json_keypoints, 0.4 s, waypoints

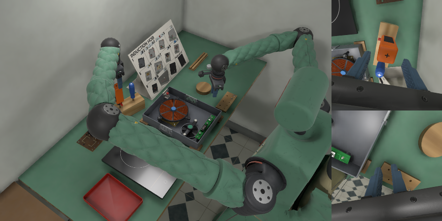R 548 -277 112, 1 1 -100, 76 -65 0, 19. L 896 98 252, 0 0 -100, 98 -21 0, 64. Base. Camera 1 787 1289, 42 -51 -75, -76 -64 0
{"right": {"points": [547.4, -278.7, 232.4, 533.4, -264.7, 112.5, 563.2, -290.1, 112.4]}, "left": {"points": [895.9, 98.1, 372.4, 936.7, 89.2, 252.3, 854.5, 107.0, 252.5]}, "base": [0.0, 0.0, 0.000]}

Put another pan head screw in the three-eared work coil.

{"right": {"points": [491.5, -386.9, 192.0, 478.5, -369.6, 72.0, 504.4, -404.0, 72.0]}, "left": {"points": [895.8, 98.1, 373.3, 936.6, 89.2, 253.2, 854.5, 107.0, 253.4]}}
